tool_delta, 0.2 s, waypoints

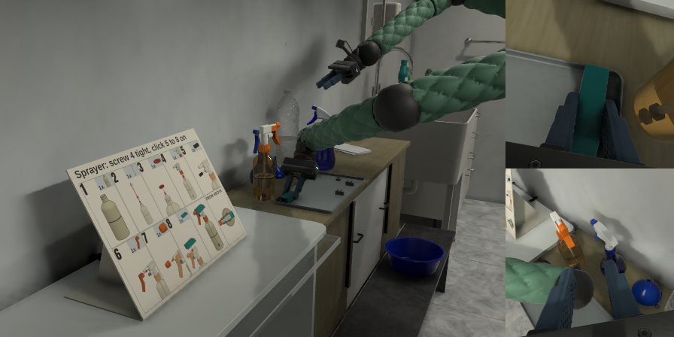R 241 195 1708, -78 48 -40, -45 0 89, 30. L 121 512 1486, -34 70 -63, -88 0 48, 24. Base. Camera 535, 0 28 96, 100 0 0

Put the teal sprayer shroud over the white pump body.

R500500500 L499500501500500500476 B500500500
